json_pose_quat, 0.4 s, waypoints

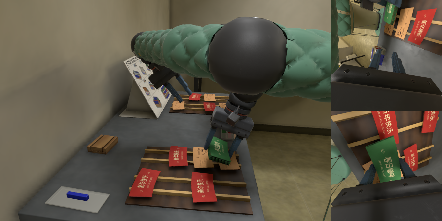R 607 160 840, 31 3 -95, 95 7 31, 63. L 733 31 964, -63 -4 -77, 77 6 -63, 30. Base. Camera 610 867 1221, 20 -91 -35, -98 -22 0
{"right": {"position": [0.607, 0.160, 0.840], "rotation": [0.106, 0.672, 0.723, 0.119], "gripper": 0.063}, "left": {"position": [0.733, 0.031, 0.964], "rotation": [0.231, -0.640, -0.690, 0.245], "gripper": 0.030}, "base": [0.000, 0.000, 0.000]}

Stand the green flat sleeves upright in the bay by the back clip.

{"right": {"position": [0.649, 0.076, 0.874], "rotation": [0.202, 0.652, 0.698, 0.219], "gripper": 0.050}, "left": {"position": [0.724, 0.026, 0.953], "rotation": [0.233, -0.639, -0.690, 0.248]}, "base": [0.000, 0.001, -0.001]}
